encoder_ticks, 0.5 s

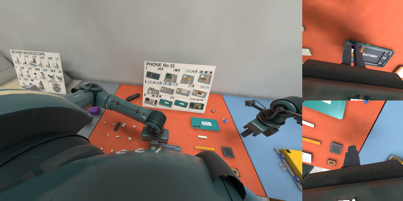R joints 86 47 -102 90 -93 74 -9, 499 -255 94, 1 0 -100, 80 -60 1, 0. L joints 53 40 -89 128 54 -90 -71, 277 113 36, 0 0 -100, 35 -94 0, 8. Torso joints 391. Base. Head 28 47. Camera 100 37 558, 60 32 -73, 47 -88 0
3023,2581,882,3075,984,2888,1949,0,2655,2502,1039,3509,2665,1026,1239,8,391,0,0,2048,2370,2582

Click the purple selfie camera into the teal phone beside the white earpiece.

3023,2581,882,3075,984,2888,1949,0,2644,2494,1030,3493,2650,1040,1235,7,391,0,0,2048,2370,2582
